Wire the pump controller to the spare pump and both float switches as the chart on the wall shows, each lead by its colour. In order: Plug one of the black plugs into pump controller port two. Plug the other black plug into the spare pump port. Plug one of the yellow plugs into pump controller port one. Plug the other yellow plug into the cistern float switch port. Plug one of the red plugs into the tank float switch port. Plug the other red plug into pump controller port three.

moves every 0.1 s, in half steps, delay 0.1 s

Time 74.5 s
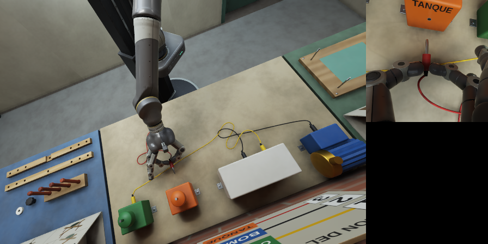C564 R456673281512579440408487463008t500482658i530594677m500514660r470594676e459564405

R506512478
R502504495t500511494m500482489
Rt500510494m500483490
Rt500507497i500499500m500489494r500499501
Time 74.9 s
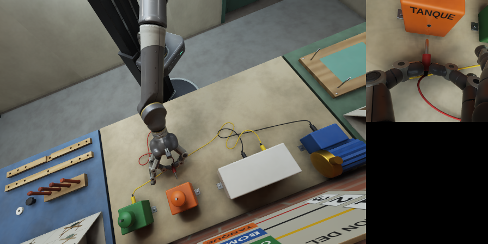C564 R458675278511579440408486464008t500482658i530594677m500514660r470594676e463567401

R501500497500502500500
R506498485502504499500t500508496i500501500m500487493
R511498471503506501500r500500499
R510500469501506502500m500487492r500501499
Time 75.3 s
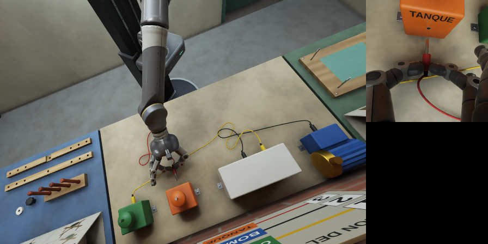C564 R458675275510579440407487466008t500482659i530594677m500514660r470594677e464568401

R509502479500504500500
R505500484
R506498483
R506500485
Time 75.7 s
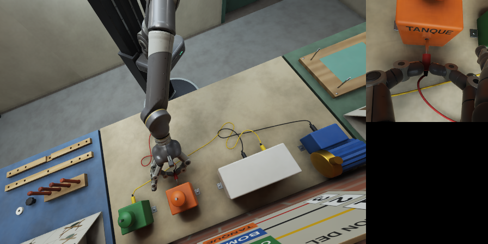C564 R460675270509580440406486468008t500482659i530595677m500514660r470594676e469572397

R504498486
R504500486
R506500485
R507498484t500510495m500484491
